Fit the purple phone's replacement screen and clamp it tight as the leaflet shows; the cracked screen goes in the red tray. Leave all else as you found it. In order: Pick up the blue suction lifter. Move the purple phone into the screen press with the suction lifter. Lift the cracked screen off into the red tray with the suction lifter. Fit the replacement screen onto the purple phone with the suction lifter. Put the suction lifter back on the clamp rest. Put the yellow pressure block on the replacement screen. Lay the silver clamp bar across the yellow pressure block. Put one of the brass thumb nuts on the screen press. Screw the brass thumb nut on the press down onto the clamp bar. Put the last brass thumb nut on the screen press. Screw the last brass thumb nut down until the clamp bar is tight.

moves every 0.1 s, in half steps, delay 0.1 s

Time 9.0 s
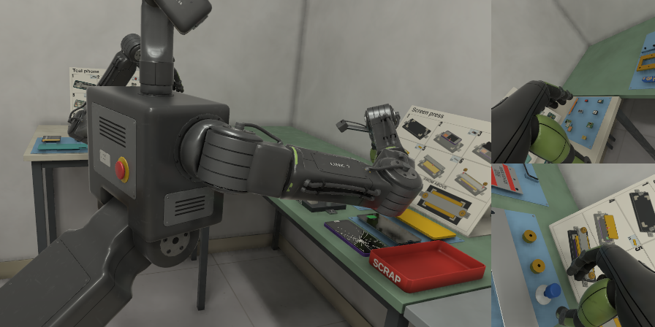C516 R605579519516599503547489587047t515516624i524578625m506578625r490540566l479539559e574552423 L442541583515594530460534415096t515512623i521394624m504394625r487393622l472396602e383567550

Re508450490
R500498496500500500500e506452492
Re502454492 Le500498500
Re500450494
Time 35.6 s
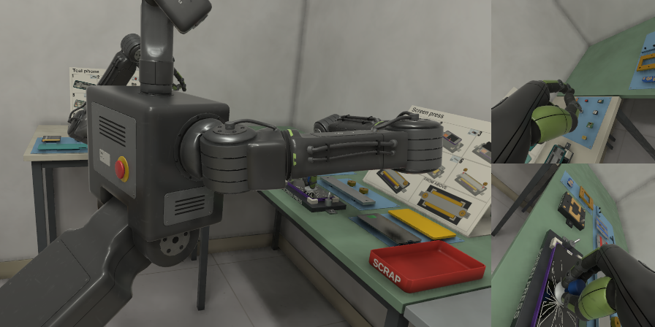C516 R555587517516598514481489598004t516536624i524555625m506556625r490543556l478542551e576533415 L442541583515594530460534415000t533422595i529390621m505460564r490463559l478463556e383567550

L537518480500518500500l500499499e488502491
L557528473500526500500
L574536466500534500500
L586544462500542500500
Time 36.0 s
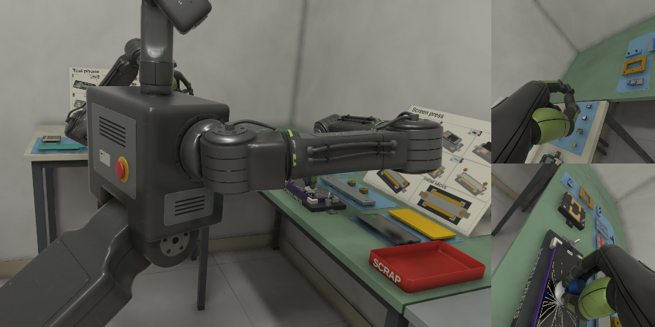C516 R555587517516598514481489598004t516536624i523555625m506556625r490543556l478542551e576533415 L452546579519594528448534422000t533422594i529390621m505460564r490463559l478462555e382568549

L592548458500546500500
L592548458500546500500e512516501
L594546455500546498500
L594544455500546498500
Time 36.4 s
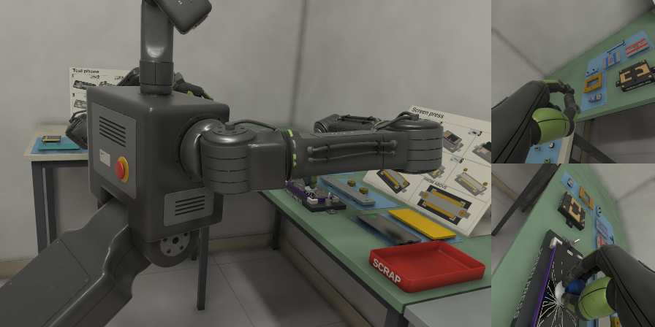C516 R555587517516598514481489598004t516536624i523555625m506556625r490543556l478542551e576533415 L471557570526594520425533442000t533422594i529390621m505460564r490463559l478462555e384570549

L592546454502546498500
L592546452502546498500e523480523
L590546450502544498500e541500526
L585546446504542498500e563532523
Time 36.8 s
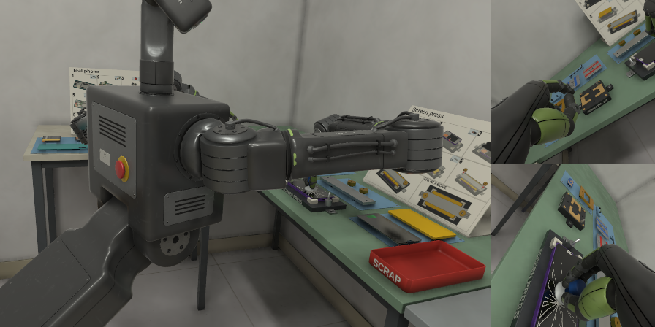C516 R555587517516598514481489598004t516536624i523555625m506556625r490543556l478542551e576533415 L491568560531594512411533470000t533422594i529390621m505460564r490463559l478462555e388566554

L583544440506540498500e581558516
L581544432506538498500
R500496498 L572542424508534498500
L564540415512530497500
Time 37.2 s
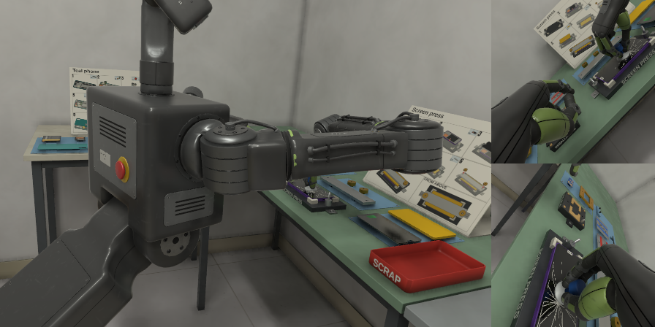C516 R555587517516598514481489598004t516536624i523555625m506556625r490543556l478542551e575533415 L509578547534594506406534498000t533422594i529390621m505460564r490463559l478462555e406578556

L556538411514526497500
L550538411514524497500
R500498498 L544540426510518498500
L539540446506512498500
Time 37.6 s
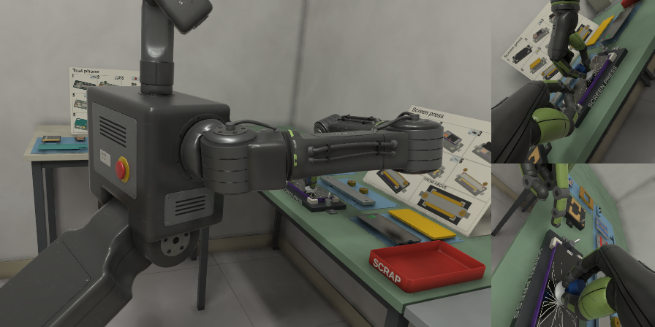C516 R555587517516598514481489598004t516536624i523555625m506556625r490543556l478542551e575533415 L521587529536593508408534520000t533422594i529390621m505460564r490463559l478462555e420588553

R500500498 L529534469
L519526483
R500498500 L510514492500500500500
hold
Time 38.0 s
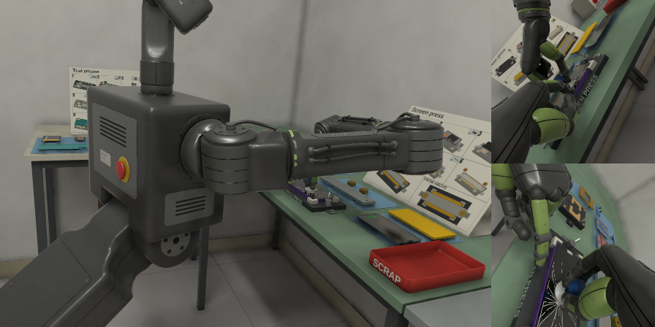C516 R555588517516598514481489598004t516536624i523555625m506556625r490543556l478542551e576533415 L527594523537593508409534523000t533422594i529390621m505460564r490463559l478462555e425593550

hold
L498498500
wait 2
L498498502
hold
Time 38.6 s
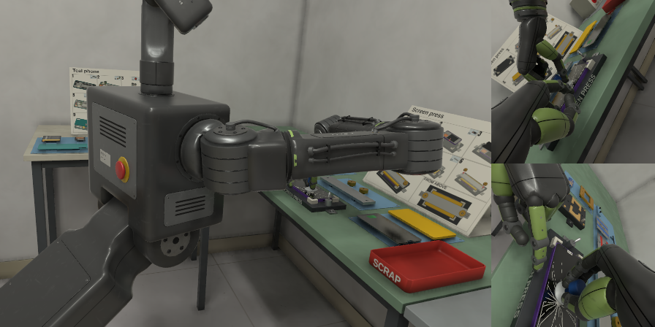C516 R555588517516598514481489598004t516536624i523555625m506556625r490543556l478542551e576533416 L527595523537593508409534524000t533422594i529390621m505460564r490463559l478462555e424593550

hold
hold
L504502498
L510506498
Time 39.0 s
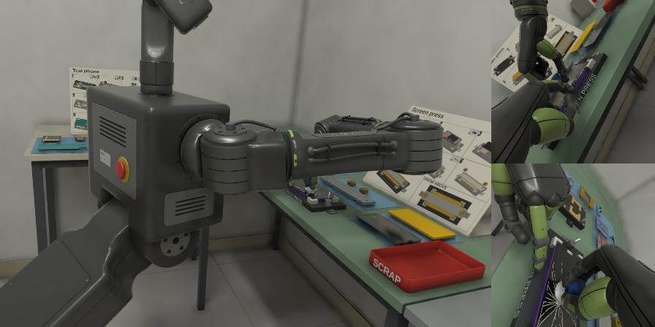C516 R555588517516598514481489598004t516536624i523555625m506556625r490543556l478542551e576533416 L527595523537593508409534524000t533422594i529390621m505460564r490463559l478462555e424593550

L516510497
Rt501517494 L518510497
L514506497
L510500500
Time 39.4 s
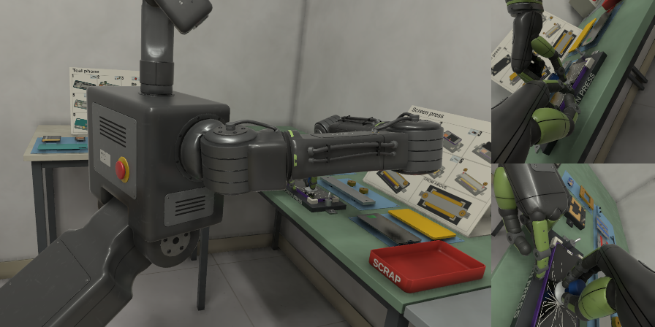C516 R555588517516598514481489598004t516536624i523555625m506556625r490543556l478542551e576533416 L531597523537593508409534524000t533422594i529390621m505460564r490463559l478462555e427594549

hold
L500498500
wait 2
L502498500
L506500502
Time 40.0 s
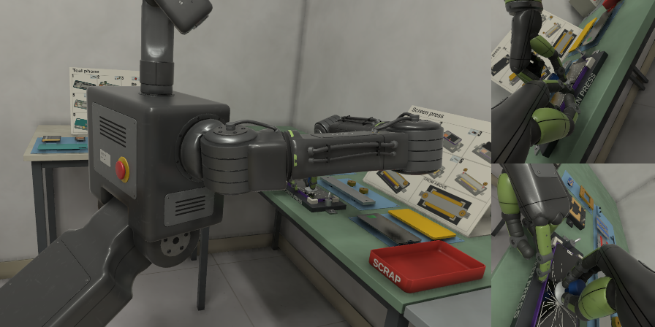C516 R555588517516598514481489598004t516536624i523555625m506556625r490543556l478542551e576533416 L531597523537593509409534524000t533422594i529390621m505460564r490463559l478462555e428594549

L508500502
hold
hold
Li500499500
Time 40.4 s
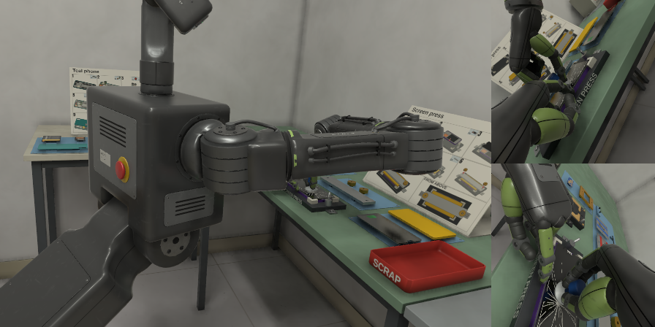C516 R556588517516598515481489598004t516536624i523555625m506556625r490543556l478542551e576533416 L533597524537592508409534524000t533422594i529391621m505460564r490463559l478462555e429594549

hold
L494496498
L484490497
L474482497
L464474500
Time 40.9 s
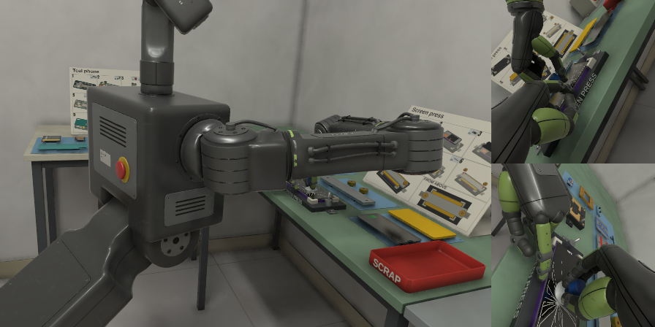C516 R556588517516598515481489598004t516536624i523555625m506556625r490543556l478542551e576533416 L530596523537593509409534524000t533422594i529390621m505460564r490463559l478462555e426593549

R500494498 L458462510
R500486498 L455448526498496500500
R500476498 L454442548494490500500
R498466498 L451446570490482502500
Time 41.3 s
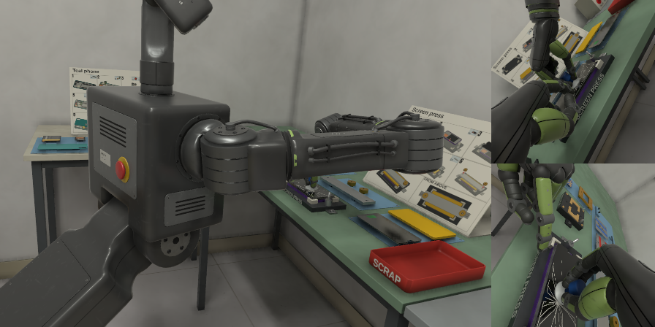C516 R556585517516598515481488598004t516536624i523555625m506556625r490543556l478542551e575532415 L521586529537593508408535519000t533422594i529390621m505460564r490463559l478462555e418586554

R498456498 L450452585488476503500
R498446498 L448454587486474503500
R498450498e496472498 L442454581488470501500
R498462498 L431452573492466500500
